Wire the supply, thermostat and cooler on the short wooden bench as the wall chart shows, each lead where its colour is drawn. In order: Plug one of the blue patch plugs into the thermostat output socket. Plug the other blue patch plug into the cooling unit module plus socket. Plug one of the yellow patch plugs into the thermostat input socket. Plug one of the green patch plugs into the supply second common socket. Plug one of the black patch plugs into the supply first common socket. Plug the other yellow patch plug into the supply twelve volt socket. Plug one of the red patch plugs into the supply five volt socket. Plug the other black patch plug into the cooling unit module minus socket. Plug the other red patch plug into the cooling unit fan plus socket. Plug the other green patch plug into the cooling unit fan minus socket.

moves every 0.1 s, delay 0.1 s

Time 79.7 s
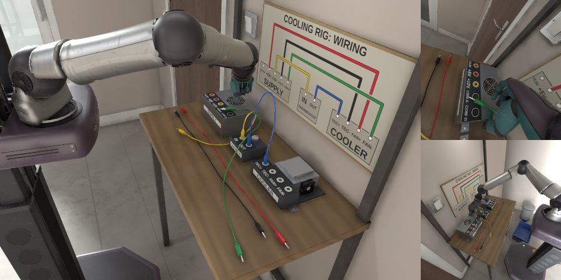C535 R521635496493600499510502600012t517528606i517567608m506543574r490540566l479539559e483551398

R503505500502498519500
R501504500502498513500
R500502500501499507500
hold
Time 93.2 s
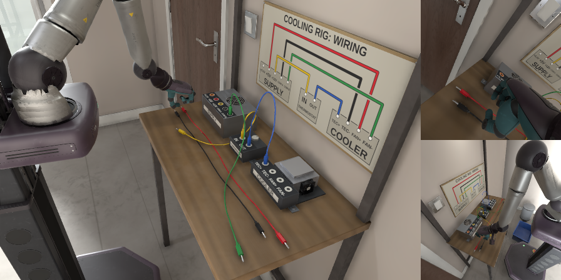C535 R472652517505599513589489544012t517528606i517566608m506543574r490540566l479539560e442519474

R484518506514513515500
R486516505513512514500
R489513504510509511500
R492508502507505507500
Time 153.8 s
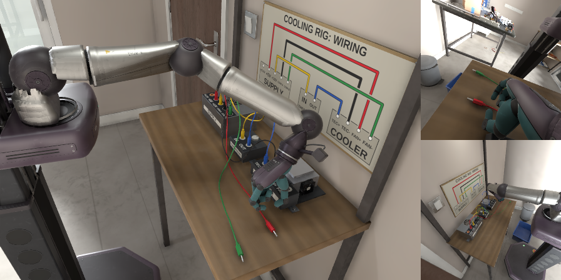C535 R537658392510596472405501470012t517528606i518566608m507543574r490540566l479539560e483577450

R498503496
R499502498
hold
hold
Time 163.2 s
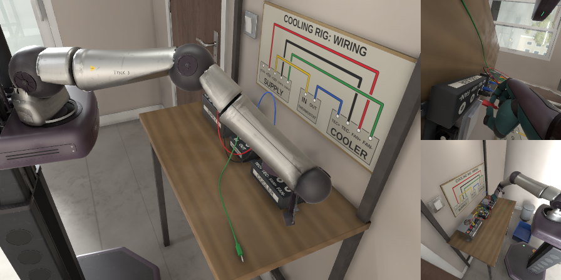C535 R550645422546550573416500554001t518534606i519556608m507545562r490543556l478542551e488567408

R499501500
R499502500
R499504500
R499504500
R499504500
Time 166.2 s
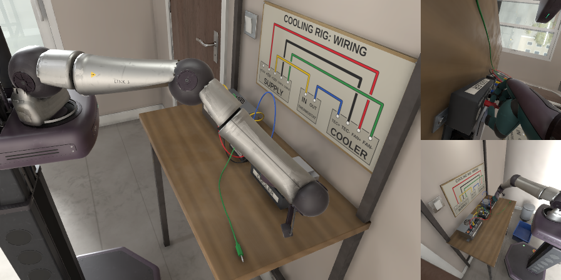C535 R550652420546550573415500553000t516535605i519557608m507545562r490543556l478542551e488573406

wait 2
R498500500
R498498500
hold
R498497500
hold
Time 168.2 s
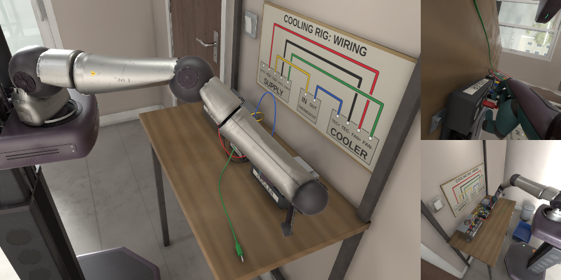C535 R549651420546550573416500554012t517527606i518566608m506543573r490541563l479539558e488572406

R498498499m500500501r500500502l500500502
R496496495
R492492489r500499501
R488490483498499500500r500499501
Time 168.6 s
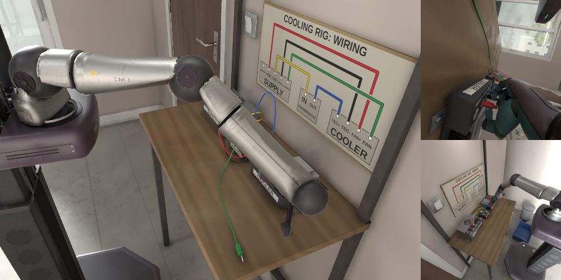C535 R549651420546550573416500554012t518528606i518566608m506543574r490541565l479539560e488572406

R486489479495497501500
R485491477490495502500
R485493477484493503500
R484494477480491504500
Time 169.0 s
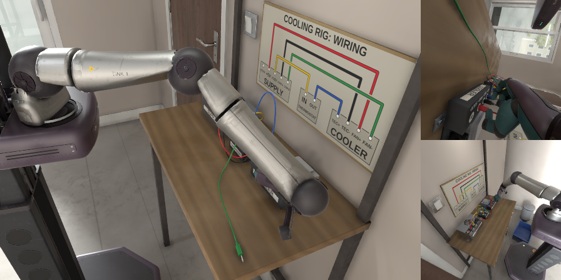C535 R544648411542558570413503550012t518528606i518566608m506543574r490540566l479539560e488566407

R484496477478491504500
R484498477478490504500
R484500477478490504500e499488518
R484500478478490504500e499490521
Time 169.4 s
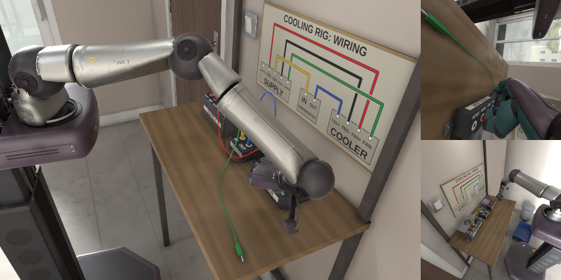C535 R539648404533574559409509540012t518528606i518566608m506543574r490540566l479539560e488562412

R484501479478491504500
R484502479478491504500
R484502479478490504500
R483503478478490504500
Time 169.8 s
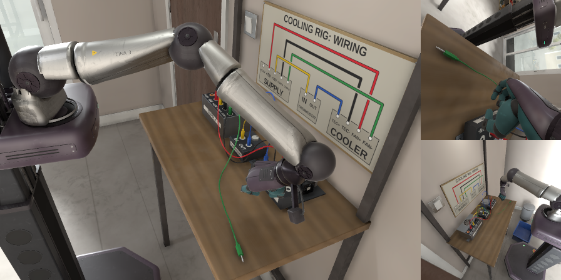C535 R532649395522589539404513525012t518528606i518566608m506543574r490540566l479539560e488559421

R483503478478490504500
R483504479478491504500
R484504479478491504500
R484505479478491504500
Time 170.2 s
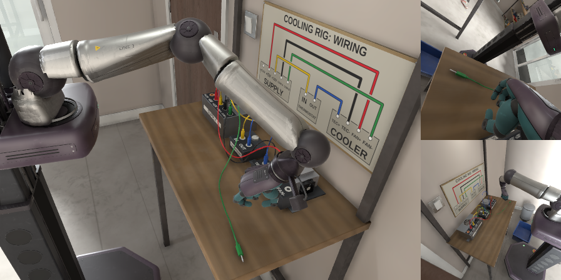C535 R527651388515597521402513512012t518528606i518566608m506543574r490540566l479539560e487559429

R484506479478490504500
R484508480477490504500
R484510481477490504500
R485511482477491504500
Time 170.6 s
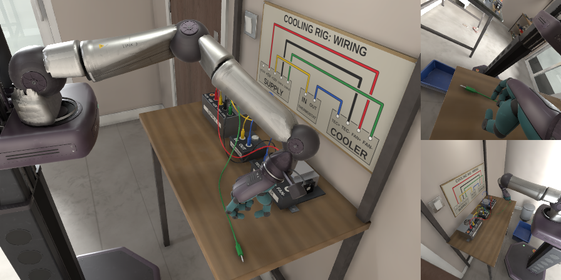C535 R522653380509600497400509498012t518528606i518566608m506543574r490540566l479539560e486563439

R486512483478491504500
R489512486481491503500
R492510490485493502500
R494508493490496501500
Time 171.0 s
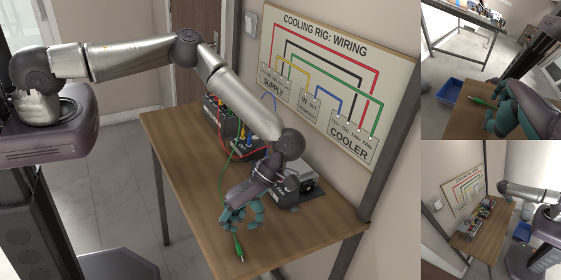C535 R517657374506596474401503486012t518528606i518566608m506543574r490540566l479539560e484571449

R496504496494498501500
R497502497
hold
hold
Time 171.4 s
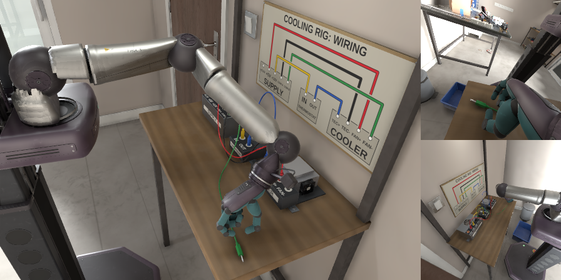C535 R516659372506594467401500483012t518528606i518566608m506543574r490540566l479539560e482575453

R499500500
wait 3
R498508493501499500500
R496516488501498500500
R495521486
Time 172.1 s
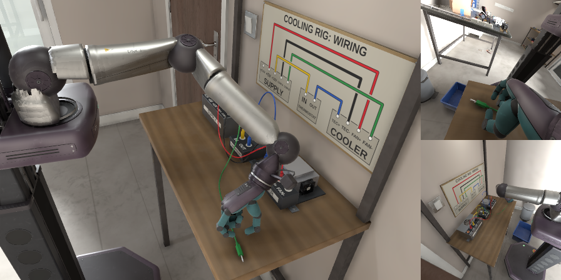C535 R516661371506594468402500482012t518528606i518566608m506543574r490540566l479539560e483576451

R496520489
R498515494
R498511497t500505500i500495500
R499506499
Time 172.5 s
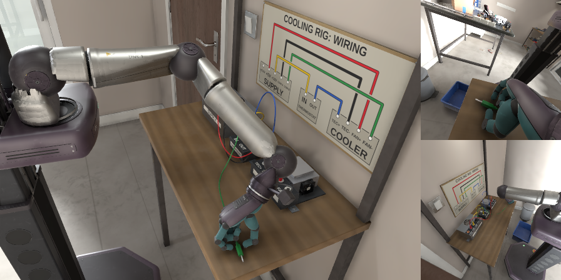C535 R515667368506595468402500481010t518529606i518565608m506543574r490540566l479539560e483580449

Ri500495500
Ri501495500
R499501500t500501500i501495500
Rt500502500i501495500
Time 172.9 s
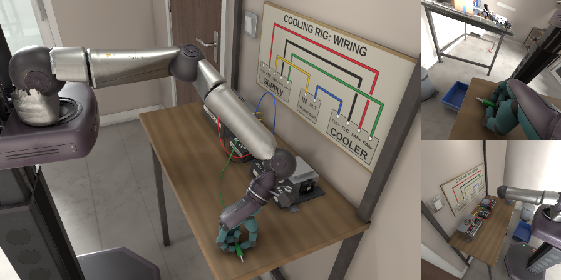C535 R515668368506595468402500481003t518533606i518559608m506543574r490540566l479539560e483580449

Rt500499499i500499499
Rt500503498i500496498m500500498r500500498l500500498
Rt501507497i501493496m500500497r500500497
Rt501508496i501493496m500500497r500500497l501500497
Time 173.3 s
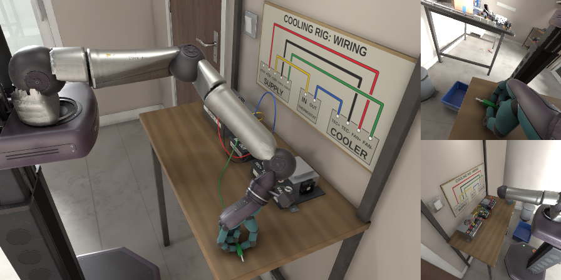C535 R515668368506595468402500481001t518534605i519557607m506543572r490540564l478539558e483581449

Rt501509496i502492496m500500497r500500497
Rt500507497i501493497m500500497r500500497l501501498
Rt500504499i500496499m500500497r500500497l501501498
Rt500503499m500500497r500500497l500500498
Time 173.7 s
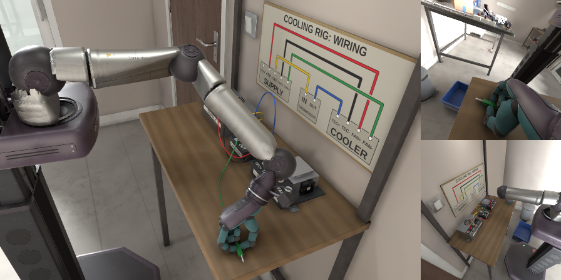C535 R515668369506595468402500481000t518535605i519557607m506543569r490540561l479540556e483581449

R499499500t500507497i501493497m500500497l500500498
R500498500t501511495i502489494m500500497r500501498l500500498
R501491501501502500500t502514493i503486492m500501498l500501498
R503482503503505500500t501510496i502490495m500501498r500501498
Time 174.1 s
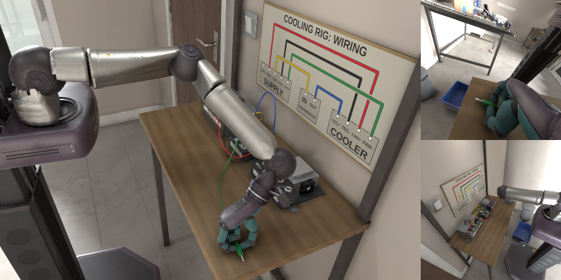C535 R515668369506595468402500481000t517535606i519556607m506544565r490540558l479540553e483580449

R506473506507509499500t501507497i501493497m500501498l500501498
R509468509511514498500r499501499
R512468512515517498500l500501499
R515470515517518498500t501508496i502492495r500502499
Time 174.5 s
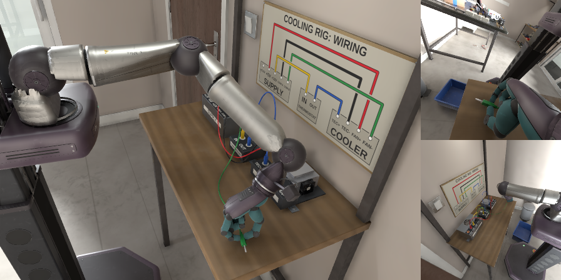C535 R518658372504597478400503496001t518535606i518557608m506545563r490542557l478542551e486572443

R517474517519517498500t501510495i502490494
R519478520519516497500t501511494i502489493
R520482522520515496500t502513493i503487492
R521485523521513495500t502515492i503486491
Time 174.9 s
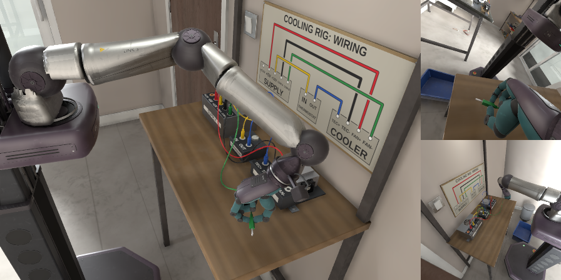C535 R524651378504600495401505513001t517535606i518556608m506545563r490543556l478542551e487566434

R522487524522512495500t502516491i503485490
R522489524522511494500
R522490524522511494500t502518490i503483489
R521490524523510493500
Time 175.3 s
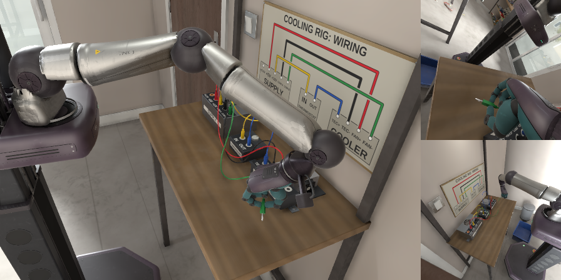C535 R533647388513597521405506530000t518535606i519556608m506545563r490543556l478542551e488562421

R521490525523509493500
R521490525523509492500
R521490525523508492500
R521491525523507491500
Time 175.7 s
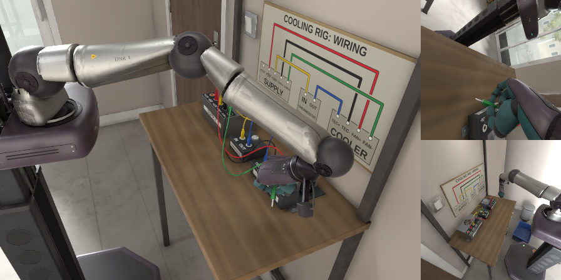C535 R540643396522588541409504540000t517535606i519556608m506545563r490543556l478542551e488562414

R521492525523506491500
R521494526523506490500
R520497525523506490500
R518502524523506490500
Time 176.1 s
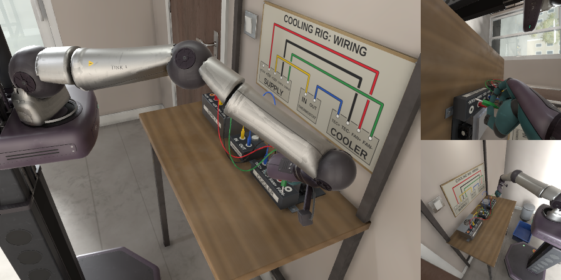C535 R548640405535572560412502548000t517535606i519556608m506545563r490543556l478542551e488565407

R515506520521505491500
R510510515516503492500
R505510509510502494500
R502508504t503516491i503485490
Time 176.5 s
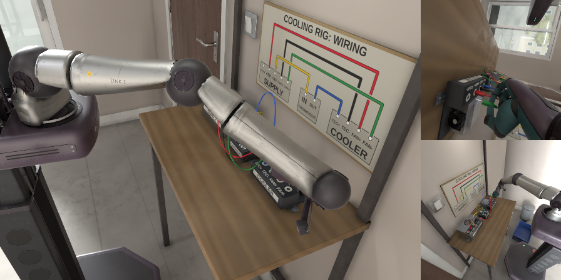C535 R554642413545552573415500553000t517535606i519556608m506545563r490543556l478542551e487573400

R500505502502501499500t502511494i502489494
R499503500t502508496i502492496
R498502500
Ri497491495
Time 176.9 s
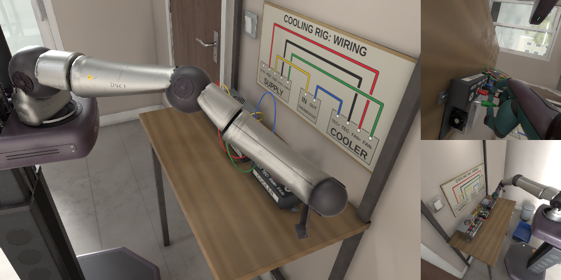C535 R554644413546550573415500553001t518535606i522556608m506545563r490543556l478542551e487575399

R499501501i499491495
R499500501
hold
hold
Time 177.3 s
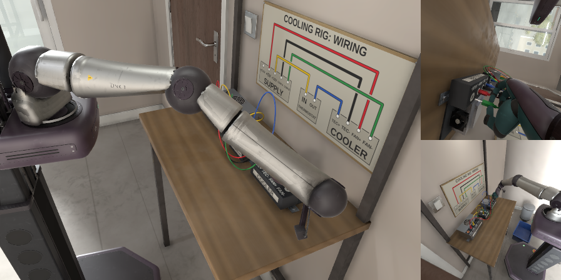C535 R554645413546550573415500553001t518535606i520556608m506545563r490543556l478542551e487575399

R497501503
R496504505
R496506505
R497506503
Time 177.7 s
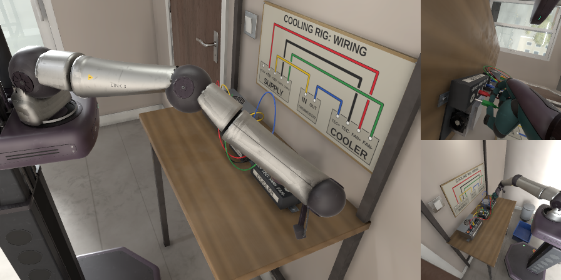C535 R554646414546550573415500553001t518535606i520556608m506545563r490543556l478542551e487575401

R498504501
R498503500
R499502500
R499502500
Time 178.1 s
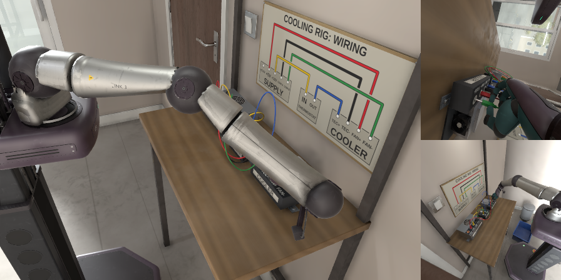C535 R554647414546550573415500553001t518535606i520556608m506545563r490543556l478542551e487576401

hold
hold
hold
R498500496
R498501492
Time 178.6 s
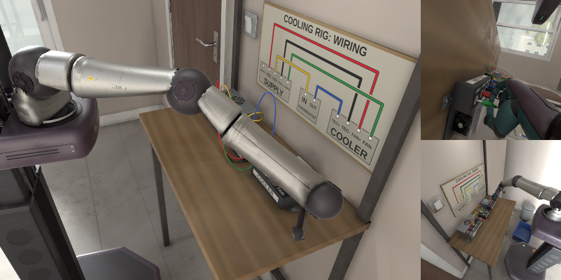C535 R554648414546550573415500553001t518535606i520556608m506545563r490543556l478542551e487577400

R498502490t503509495i500492495
R498504491t503511495i500490494
R499508495t503512494i501488493
R499510497t503514493i502487493
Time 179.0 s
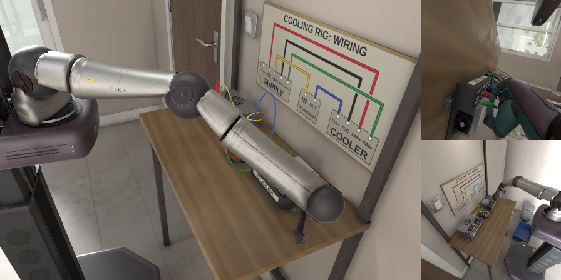C535 R553648412546550573415500553001t518535606i519556608m506545563r490543556l478542551e486578398

R500511498t503516491i503486491
R500510499t503517490i503484489
R500512499t503517490i503482488
R501512500
